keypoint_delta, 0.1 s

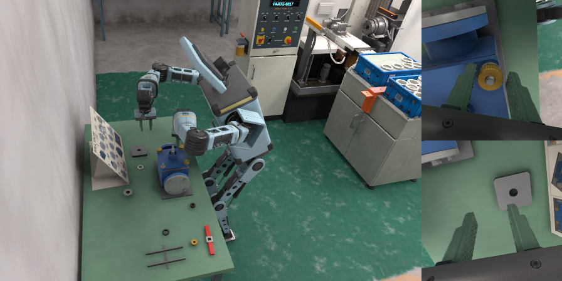R -278 1146 1487, 0 100 0, -96 0 -27, 38. L -68 1181 1391, -1 100 0, 99 1 -15, 38. Base. Camera 1357, 5 63 78, 100 -8 0

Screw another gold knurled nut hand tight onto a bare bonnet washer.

R500500500 L500500500462500503538500497 B500500500
